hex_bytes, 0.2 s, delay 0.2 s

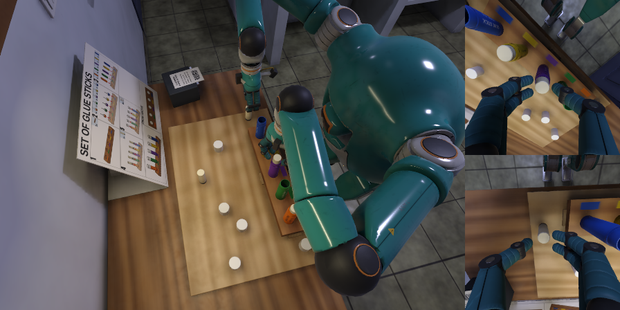R 48 683 589, 1 100 -1, 24 -1 -97, 31, tips 0 -24 145, 12 23 146, -12 24 147. L 117 636 348, -1 100 2, 79 2 -61, 29, tips 0 24 146, 12 -23 147, -12 -22 147. Base. Camera 780, -1 87 49, 100 1 0

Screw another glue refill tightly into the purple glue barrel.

800800800800800800C0480080080080080080080080080080A7F97EC7F97DA26FC44800800800800800800800800800800800800
